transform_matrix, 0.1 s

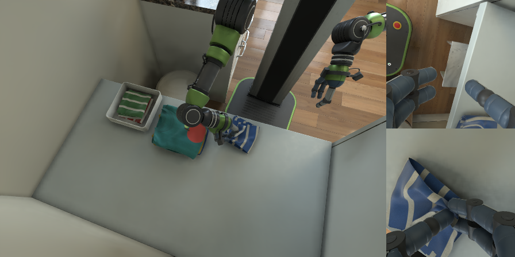R 549 -115 40, -6 38 -92, 51 -78 -36, 0, tips 0 -5 141, 12 6 144, -12 7 144. L 306 140 134, 27 6 -96, 93 24 28, 32, tips 0 25 146, 12 -24 147, -12 -24 147. Base. Camera 847 -91 831, -32 -20 -93, -43 90 -5
right matrix: 0.860 0.507 -0.061 0.549 0.489 -0.783 0.384 -0.115 0.146 -0.360 -0.921 0.040; gripper: 0.000; thumb: 0.000 -0.005 0.141; index: 0.012 0.006 0.144; middle: -0.012 0.007 0.144
left matrix: -0.245 0.930 0.273 0.306 0.969 0.237 0.064 0.140 -0.005 0.280 -0.960 0.134; gripper: 0.032; thumb: 0.000 0.025 0.146; index: 0.012 -0.024 0.147; middle: -0.012 -0.024 0.147
base: 0.000 0.000 0.000

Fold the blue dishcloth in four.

right matrix: 0.860 0.507 -0.062 0.547 0.490 -0.783 0.384 -0.112 0.147 -0.360 -0.921 0.039; thumb: 0.000 -0.011 0.144; index: 0.012 0.011 0.145; middle: -0.012 0.011 0.145
left matrix: -0.245 0.930 0.273 0.306 0.969 0.237 0.063 0.140 -0.006 0.280 -0.960 0.134; index: 0.012 -0.023 0.147; middle: -0.012 -0.024 0.146
